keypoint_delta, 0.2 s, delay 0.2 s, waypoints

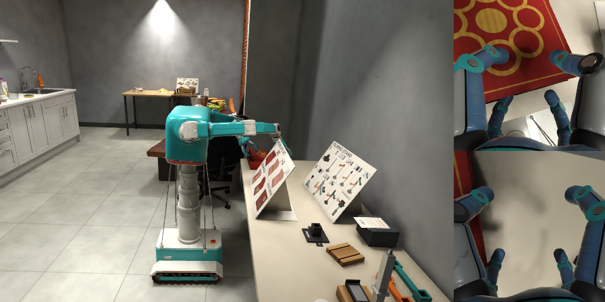R 403 634 1792, 40 90 16, 74 -22 -63, 99, tips 0 -56 123, 56 0 123, 0 56 123, -56 0 123. L 188 607 1755, 58 73 -36, 42 -64 -64, 62, tips 0 37 123, 38 0 124, 0 -39 123, -36 0 123. Base. Camera 700, 1 32 95, 100 -3 0

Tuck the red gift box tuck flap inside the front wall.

R500500500497501504503501497t500498500i500500500m500500500r500500500 L499501500495507504495500497t500500500i498500499m500504500r499500500 B500500501
